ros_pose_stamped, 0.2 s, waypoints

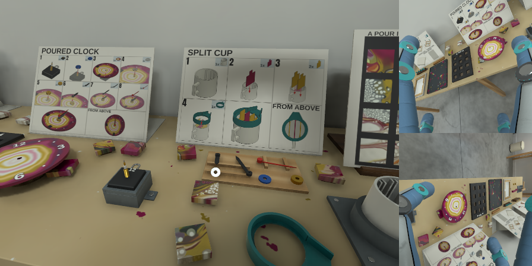R 398 -73 1295, 29 70 -65, 94 -7 34, 91, tips 0 -54 123, 96 0 109, 0 50 123, -96 0 109. L 315 355 1377, 78 -41 -47, -43 -90 7, 126, tips 0 73 123, 73 0 123, 0 -73 123, -73 0 123. Base. Head -34 27. Camera 152 -50 1153, 74 -49 -45, -55 -83 0
right_pose: {position: {x: 0.3981, y: -0.0726, z: 1.2951}, orientation: {x: -0.618, y: -0.666, z: -0.391, w: 0.144}}
right_gripper: {position: 0.0912}
right_thumb: {thumb_x: 0.0000, thumb_y: -0.0544, thumb_z: 0.1233}
right_index: {index_x: 0.0956, index_y: 0.0000, index_z: 0.1092}
right_middle: {middle_x: 0.0000, middle_y: 0.0501, middle_z: 0.1235}
right_ring: {ring_x: -0.0956, ring_y: 0.0000, ring_z: 0.1092}
left_pose: {position: {x: 0.3148, y: 0.3554, z: 1.3774}, orientation: {x: 0.841, y: -0.171, z: 0.492, w: 0.144}}
left_gripper: {position: 0.1261}
left_thumb: {thumb_x: 0.0000, thumb_y: 0.0727, thumb_z: 0.1231}
left_index: {index_x: 0.0728, index_y: 0.0000, index_z: 0.1231}
left_middle: {middle_x: 0.0000, middle_y: -0.0728, middle_z: 0.1231}
left_ring: {ring_x: -0.0728, ring_y: 0.0000, ring_z: 0.1231}
base: {forward: 0.0000, left: 0.0000, turn_left: 0.000}
head: {pan: -0.585, tilt: 0.471}

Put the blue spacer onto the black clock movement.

right_pose: {position: {x: 0.3994, y: -0.1412, z: 1.2160}, orientation: {x: -0.543, y: -0.791, z: -0.282, w: -0.016}}
right_gripper: {position: 0.0622}
right_thumb: {thumb_x: 0.0000, thumb_y: -0.0426, thumb_z: 0.1223}
right_index: {index_x: 0.0967, index_y: 0.0000, index_z: 0.1085}
right_middle: {middle_x: 0.0000, middle_y: 0.0307, middle_z: 0.1118}
right_ring: {ring_x: -0.0967, ring_y: 0.0000, ring_z: 0.1085}
left_pose: {position: {x: 0.3141, y: 0.3561, z: 1.3769}, orientation: {x: 0.841, y: -0.171, z: 0.492, w: 0.144}}
base: {forward: -0.0001, left: -0.0001, turn_left: 0.001}
head: {pan: -0.584, tilt: 0.471}
